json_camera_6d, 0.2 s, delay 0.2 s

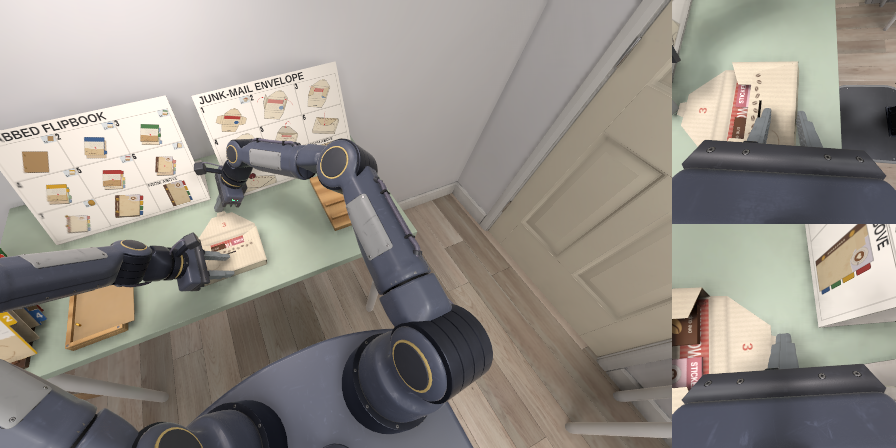R -348 -49 860, -54 57 62, -37 -82 43, 0. L -280 106 737, 52 15 84, 38 84 -38, 37. Base. Camera 702, 0 -57 -82
{"right": {"position": [-0.348, -0.049, 0.860], "rotation": [-0.754, -0.002, -0.657, -0.373, -0.822, 0.430], "gripper": 0.000}, "left": {"position": [-0.280, 0.106, 0.737], "rotation": [0.767, -0.516, -0.382, 0.379, 0.844, -0.379], "gripper": 0.037}, "base": [0.000, 0.000, 0.000]}

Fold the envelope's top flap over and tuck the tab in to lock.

{"right": {"position": [-0.344, -0.040, 0.855], "rotation": [-0.754, -0.004, -0.657, -0.376, -0.817, 0.436], "gripper": 0.000}, "left": {"position": [-0.280, 0.104, 0.738], "rotation": [0.768, -0.516, -0.381, 0.381, 0.845, -0.376], "gripper": 0.036}, "base": [0.000, 0.000, 0.000]}
